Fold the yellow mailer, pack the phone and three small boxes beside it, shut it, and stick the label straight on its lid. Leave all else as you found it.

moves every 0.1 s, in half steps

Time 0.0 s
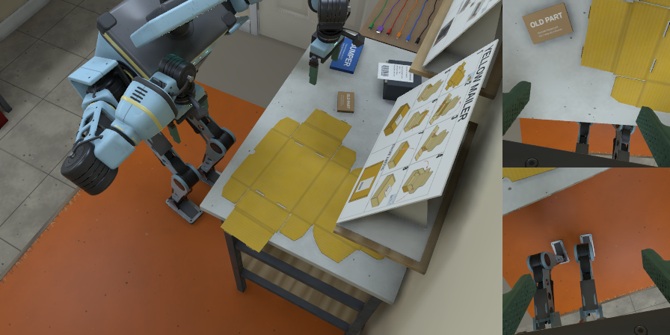C557 R446741441500600500438500421110e397703383 L544733484500600499438499421110e541693560

hold
R500496500 L500496500e504506498
R500486500e507502498 L500486500e509514495
R500474500e511498499 L500472500e511510493
R500462500e510486500 L500460500498500499500e508500491
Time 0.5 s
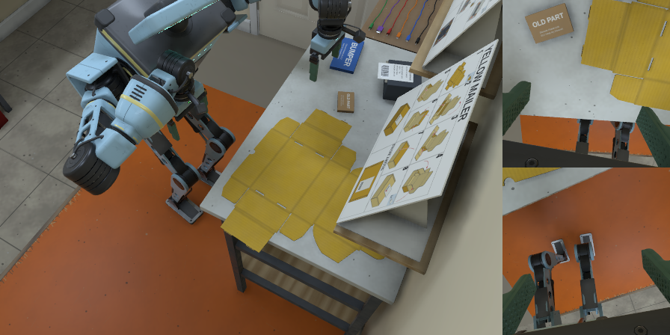C557 R446738441500600501438500421110e398702383 L544729485500600499438499421110e542695559

R500450500498500499500e509476502 L498450499e506494487
R499450502e507472504 L497450500e503488487
R500460500e503472503 L498458499e500484490
R500466500e502474501 L500466500e501482493
R500460500e500470503 L500460500e499476492
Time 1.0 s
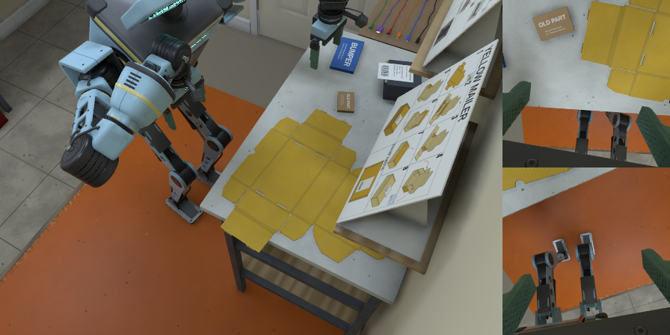C557 R446725441500600500438500421110e399695384 L544716485500600499438499421110e543692556

R500462500e500468503 L500460500e498474493
R499460502e499466504 L500458500e498474493
R500460500e499466504 L500458500e497472495
R500458500e497466503 L500460500e497472495
R500456500e496462505 L498456499e495470493
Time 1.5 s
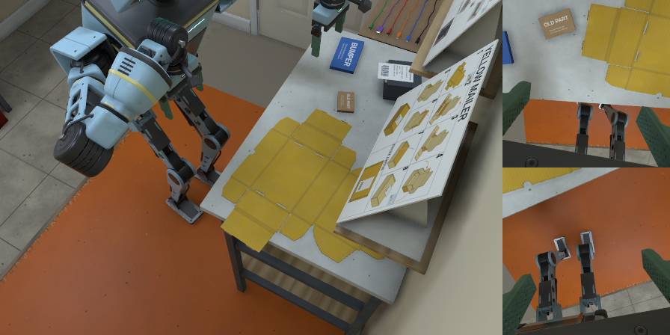C557 R446715441500600500438500421110e399686385 L544706485500600499438499421110e542684554

R500454500e495460506 L498454499498500499500e495466493
R500458500e493462505 L500458500e494470495
R500468500e495470503 L500468500e495474496
R500476500e497480503 L500478500e494480498
R500476500e496482505 L500478500e494478498
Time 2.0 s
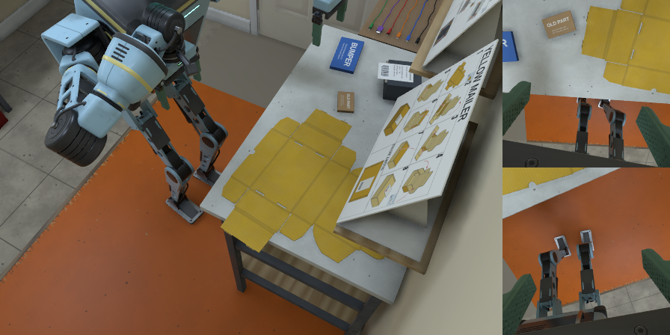C557 R446705441500600500438500421110e398678386 L544696485501600498438499421110e540677553

R500474500e492474506 L501474498500500500500e490468500
R501482498e492480506 L501486498502500501500e489470501
R501496498502500501500e497498503 L501502498
R501502498e502506501 L501506498502500501500
hold
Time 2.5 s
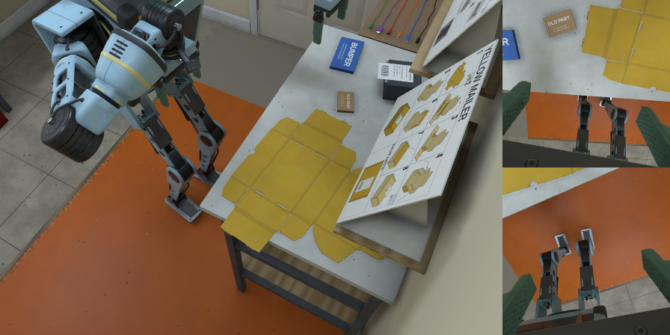C557 R446703441499600501438500421110e397675387 L544694484499600500438499421110e539672553

R500496500
L499494502
hold
B502497502
B506491507
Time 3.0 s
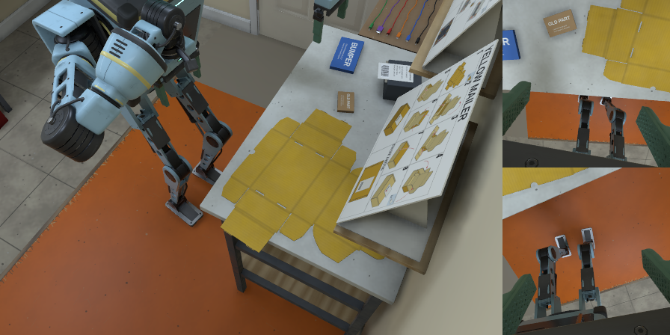C557 R446702441500600500439500421110e397675387 L544694485500600499439499421110e538672553

B510483512
B514476516
B517471519
B519468522
B520467523
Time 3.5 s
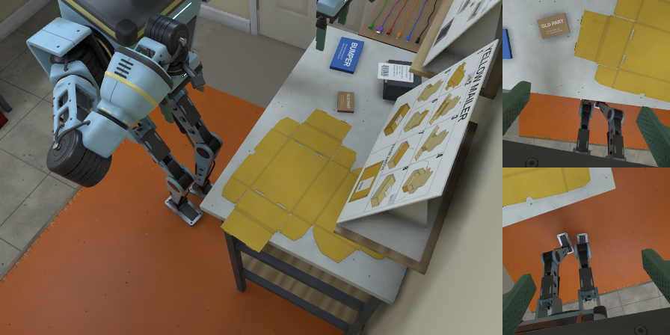C557 R450702426500600500444500417110e404675372 L545693477500600499444499417110e535672546

B520467523
B519469522
B517472520
B514477517
B510483512
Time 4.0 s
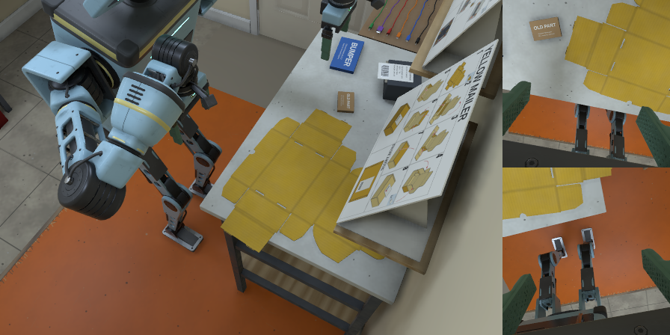C557 R455702412500600501450500413110e414675353 L546693469500600499450499413110e531672537

B505491507
hold
hold
hold
hold
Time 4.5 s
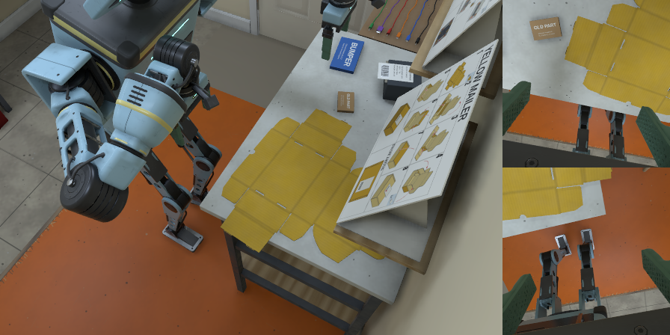C557 R456702411500600500451500413110e416675351 L546693470500600499451499413110e530672537

hold
hold
hold
hold
E512503
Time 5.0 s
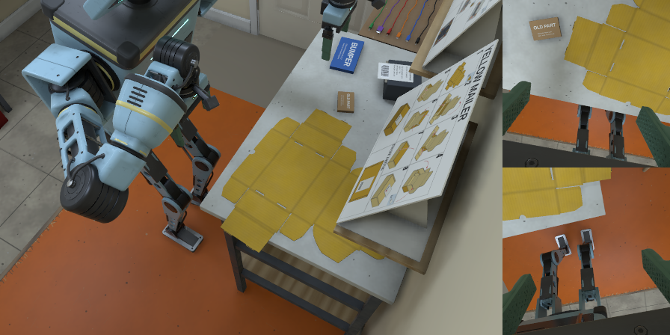C557 R456702411500600500451500413110e416675351 L546693469500600499451499413110e530672536

E533508
E550513
E550513
hold
hold
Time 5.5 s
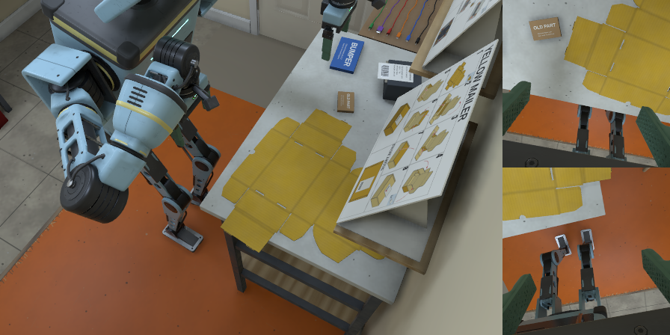C557 R456702411500600500451500413110e416675351 L546693469500600499451499413110e530672536

hold
hold
hold
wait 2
R529534486500502500475e491500496 L506544483500502500475e500500500
R558566472502504499500e488500495 L512586468498504501500e500504500
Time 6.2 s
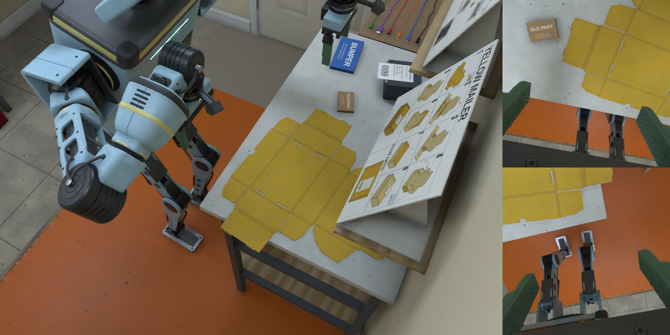C557 R459707409500600501450500413096e415675351 L547700467500600499450499413103e530672536

R571582462502504499500e495516496 L515606462498506501500e504522491
R571580462501504497500 L517602461498506501500e505538481
R570580465501504497500 L515604462e505546472
R570580465502504499500 L514604460498504501500e502548471
R570580465501504497500 L515602462497506499500
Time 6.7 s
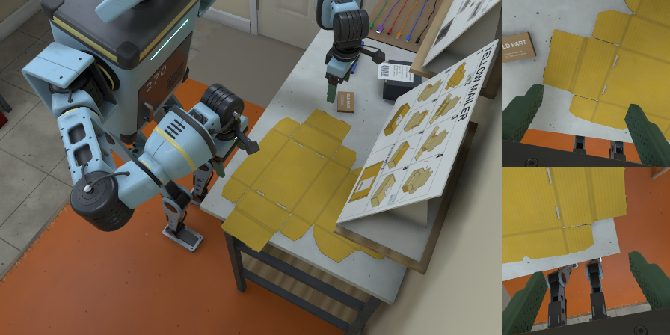C557 R478728400500600502447502415085e417683351 L551727456499600498446498416085e531681531

R570582465499504498500 L515604462498506501500
R570582465499504498500 L515602462498506501500
R570582465501504497500 L514602460
R570580465501506497500 L514602460497504499500
R570580465 L514602460497506499500
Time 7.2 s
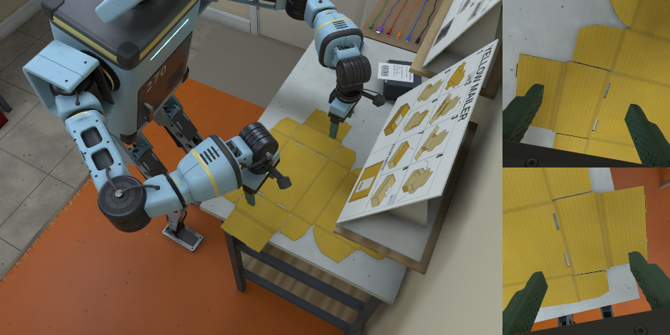C557 R496750390501600502443502418085e425693354 L555755446498600497443496418085e529696520

R571582467501504497500 L515602462
R571582467501504497500 L514596464499504498500
R570582465501504497500 L508560477
R565576468501504497500
R539548480 L502498499
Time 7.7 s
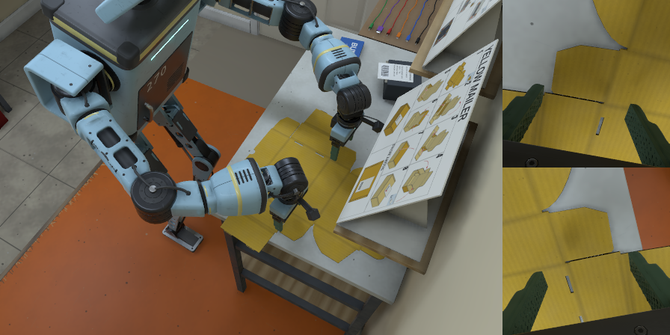C557 R513770382502600503441504420085e437704364 L558771440498600497441497420085e524705509

R515518494
hold
hold
R507504496 L511500496499500503500
R512512493 L520506495
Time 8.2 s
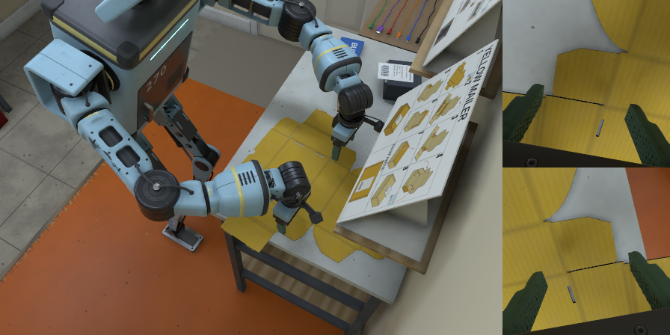C557 R515771381502600503441504420085e438705365 L558771440497600497441496420085e524705508

R509536495 L514532497
R503558498 L503556498
R500550500 L500550500
R501526502 L502526499
R500512500 L501514502
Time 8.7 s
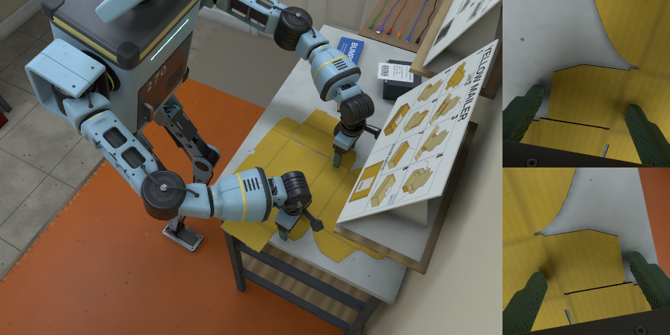C557 R516782381502600503441504420085e440710368 L560781439497600497441496420085e521710504

R499514498 L498512501
L500510500
R500504500
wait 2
L500506500
R501502502 L499504498
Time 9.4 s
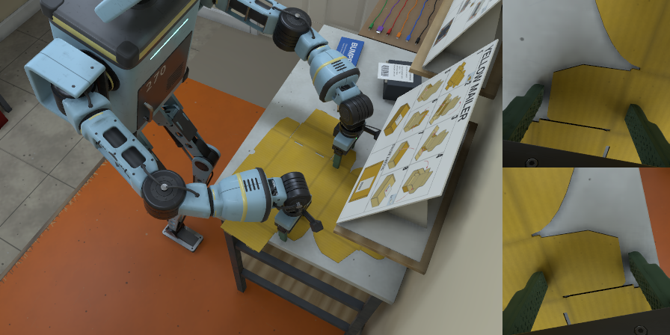C557 R516783380502600502441503420085e440711369 L560781439498600497441497420085e520710503

R509502511 L491502489
R515500519500500500500 L485502481500500500500
R514498520492500507500 L486498483508500493500
R510494513484500512500 L491496489516502488500
R508492514480500514500e538482536 L491494489520502486500
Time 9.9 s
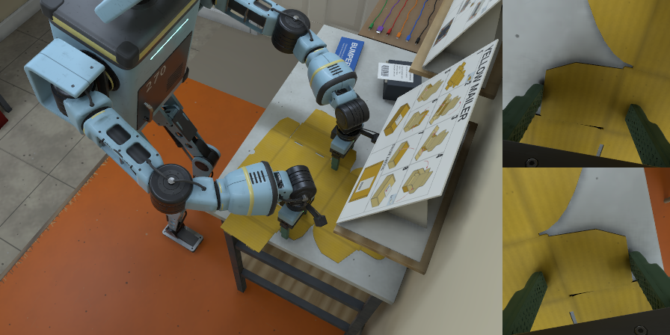C557 R517782382498600497441497420086e444710373 L559780438502600502441503419086e519709499

R512488516484500512500e538482534 L489488485516502488500
R516470525500500500500e514482508 L484470479500502500500e503478494
R521450534520498486500 L476452470480502514500e523474524
R532436549532498475500 L466440455469502522500
R539446556537498472500 L458450446465502527500
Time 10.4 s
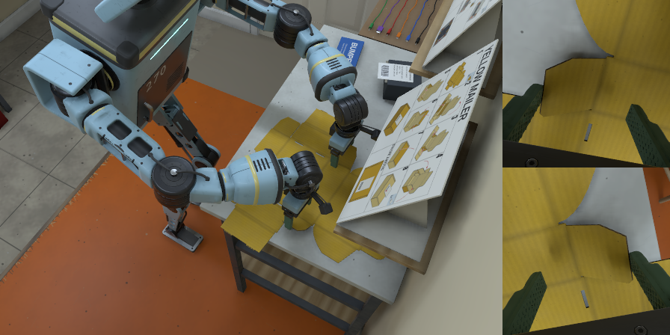C557 R519773385497600495440494420087e446704373 L557771435504600504441506419087e521703500

R545466564540498473500 L450466436462502531500
R547488568542500472495 L447486434460502532495
R540524555543500471500 L455524445460502534500
R527558535542500472495 L470558464460500534495
R514586517535500476495 L483586482467498530495
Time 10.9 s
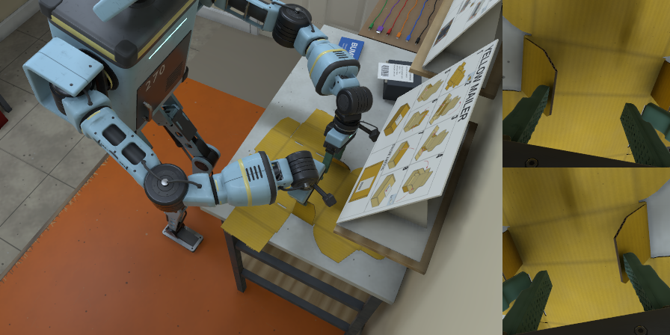C557 R529768399522593530445537425076e442711371 L546767421477593470445463426076e521709503

R518560515528500477495 L489562481471498521495
R508500507515500487495e483510494 L494500490483500510495
R496456505504500495514e491478484 L496456500495500503514
R487418498491500505500 L502418512508500493500
R471408484481500515500 L508408535520500486500e531438531
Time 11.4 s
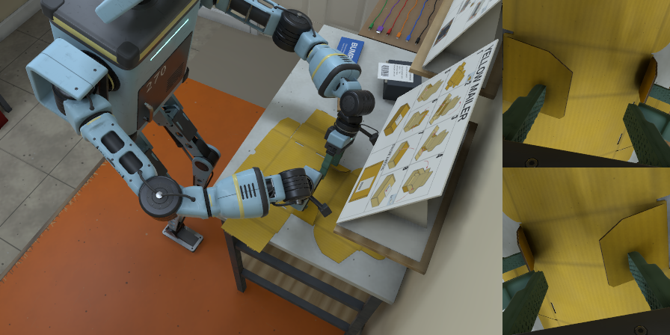C557 R530766401530587539448549430085e438713368 L545765419471587460448451430086e522711507

R436438472477500520500 L510438570525500484500e534448557
R403474454476500518500 L515476609525500484500e535470586
R386496445476500518500 L516498626525500484500e528484599
R383502444476500518500 L517502628523500485500e520484597
R383502447479500519500 L517504628523500485500
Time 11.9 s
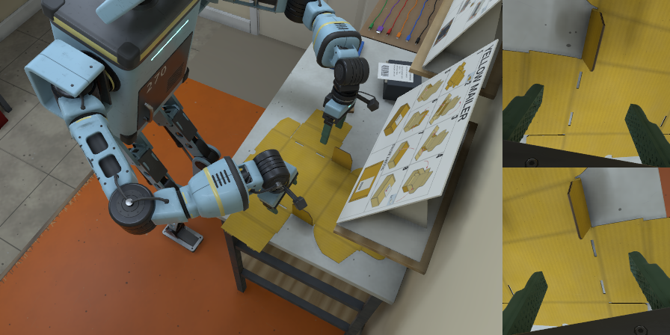C557 R506757390515597518443524422085e425703356 L549756445486597481442476422085e530702528

R385510447479500519500 L518510625523500485500
R399530451479500516500 L514532611520502486500
R417560459483500514500e449506483 L512558590517502490500
R452592476e473524497 L507592553510500494500
R485604490e495536507 L503602517
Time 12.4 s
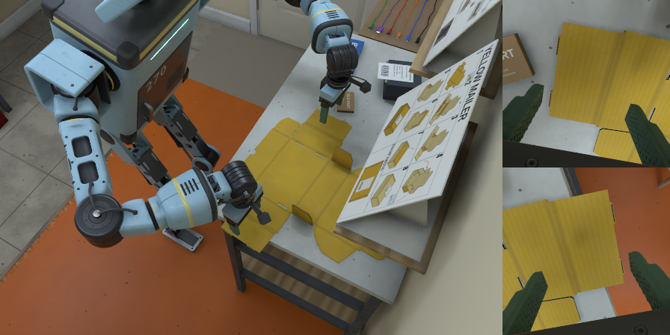C557 R483769379503600503441505420085e410704350 L552767471497600496441495420085e529704545

R499572498 L499572503
R500526500 L500526500
L500500500500500500500
hold
hold
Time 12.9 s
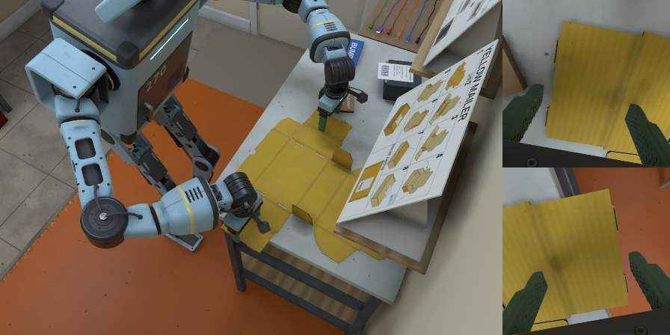C557 R483778379503600503441504419085e410707351 L552776471497600497441496420085e528708544

hold
R500510500 L502510499
R502520499498500501500 L503520498
R502524499 L503526498
R503522501 L503522496501500497500
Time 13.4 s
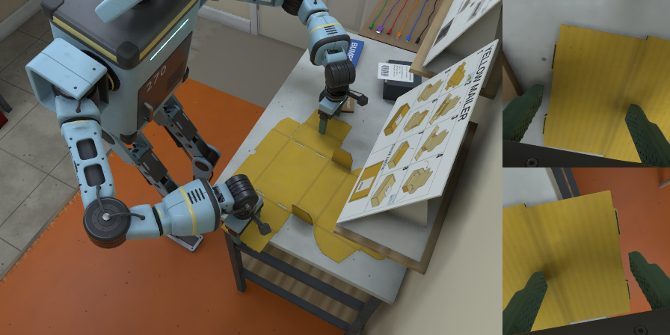C557 R483781379502600503441503419085e411709351 L553780471497600497441495420085e528710543

R509514508 L494514490
R514504517498502501500 L486506483502500499500
R512500516491502508500 L489502485509500495500
R510496513483500514500 L491498489518500487500
R510494513479500516500 L491496489521500484500e506486458
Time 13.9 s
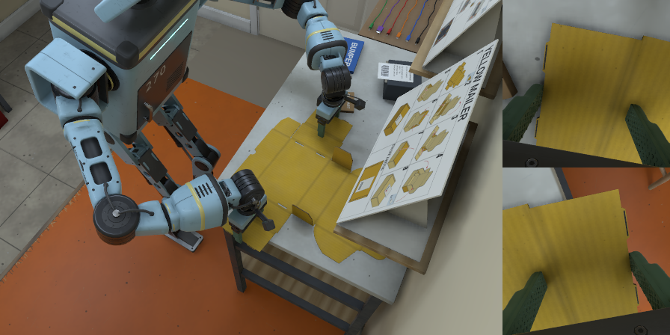C557 R484781380496600495440494420086e417709354 L552780469504600505441506419086e528709538

R511490515480500514500 L490492487519502485500
R515476522497500502500 L486478480503502498500
R521458529515500489500 L480460472488502511500
R526448538524498482500 L473448465476502518500
R533450546528498477500e485486490 L466450455471502521500
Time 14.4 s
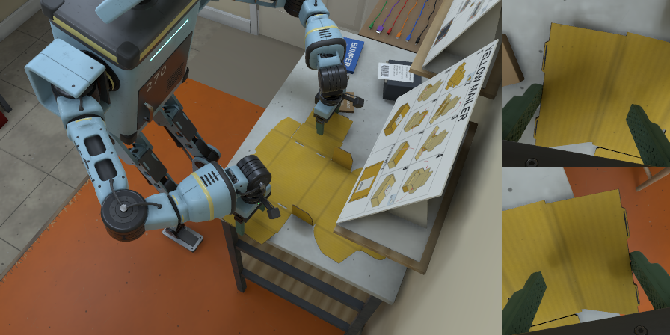C557 R487773383495600493440491420088e420706354 L550771466505600506441508419088e529705536

R538460552533498477500e486494492 L460462449468502525500
R541472557535498476495e485506494 L457474444466502526495
R537480550532500475500e484514495 L461480446468500525500
R534490548532500475495e483518498 L462490448467500523495
R528516537533500477500 L465518458468500525500
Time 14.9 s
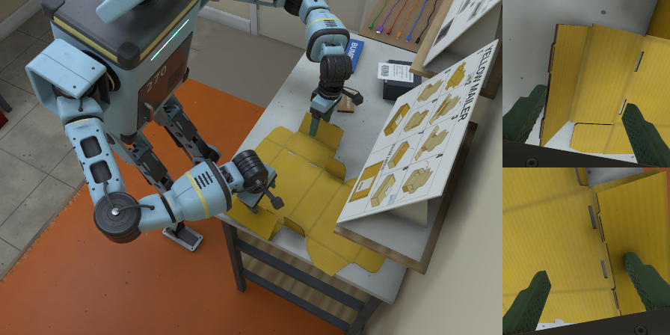C557 R495766395513598517442522421077e417708353 L542764455487598483442478421079e529708539

R522528527529500479495 L476530470469500522495
R511500515518500487500 L489500485480500514500
R499456507504500495512 L496454500495500503511
R468442513484500509500 L480438525515500489500
R437454526471500521500 L455454551529500479500e513450518
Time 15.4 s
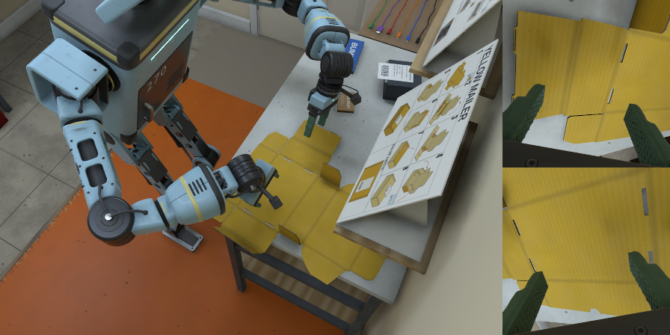C557 R496761401522593529445536425085e414708352 L536760452478593471445464425085e528709542

R418476537466502526500 L440476568534500474500e508456523
R409502542466502526500 L433500577533500477500
R424536536472500520500 L442534565527500483500
R444568527481500515500 L458568547519500489500
R468592513492500509500e507536512 L478592526510500494500
